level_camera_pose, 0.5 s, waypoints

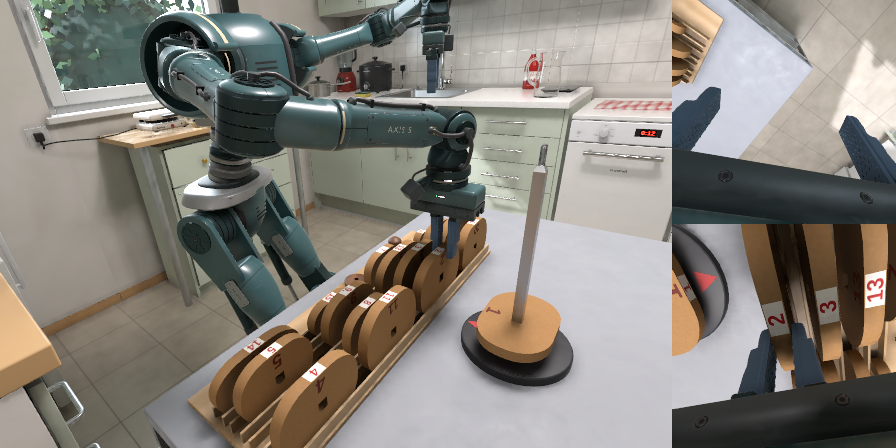R 167 326 582, 0 100 0, -77 0 64, 16. L 238 90 1001, 0 100 0, 28 0 96, 110. Base. Camera 433, -3 41 91, 100 8 0
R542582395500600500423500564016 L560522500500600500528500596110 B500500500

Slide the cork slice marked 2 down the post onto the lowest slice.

R542573395500600500423500564000
